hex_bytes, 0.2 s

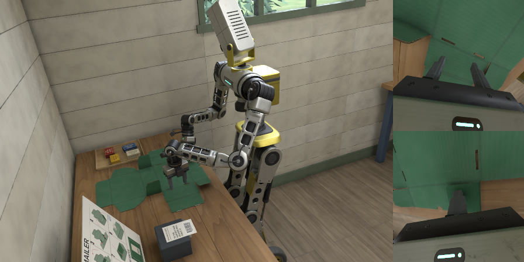R -144 869 1396, -12 91 -40, -39 33 86, 0. L -177 851 1141, -2 100 8, 86 -2 51, 61. Base. Camera 892, -5 45 89, 99 10 0

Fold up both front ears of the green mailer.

800800800800800800FFF7848567787EE88665B877800800800
